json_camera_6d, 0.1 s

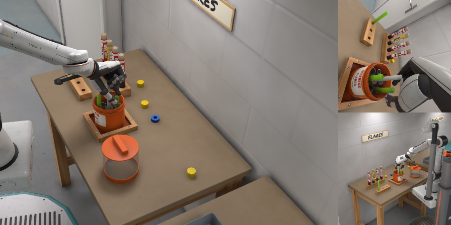R -207 -64 1646, 43 71 55, 8 -64 76, 19, tips 21 38 177, 22 96 179, 9 61 101, -14 57 88, -30 55 80. Camera 1192, 5 -76 -65
{"arm": {"position": [-0.207, -0.064, 1.646], "rotation": [-0.899, 0.285, 0.331, 0.079, -0.640, 0.765], "gripper": 0.019, "thumb": [0.021, 0.038, 0.177], "index": [0.022, 0.096, 0.179], "middle": [0.009, 0.061, 0.101], "ring": [-0.014, 0.057, 0.088], "little": [-0.030, 0.055, 0.080]}}

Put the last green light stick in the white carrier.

{"arm": {"position": [-0.206, -0.080, 1.633], "rotation": [-0.901, 0.305, 0.307, 0.044, -0.642, 0.766], "gripper": 0.021, "thumb": [0.021, 0.037, 0.177], "index": [0.022, 0.096, 0.177], "middle": [0.009, 0.062, 0.104], "ring": [-0.014, 0.057, 0.090], "little": [-0.030, 0.056, 0.084]}}
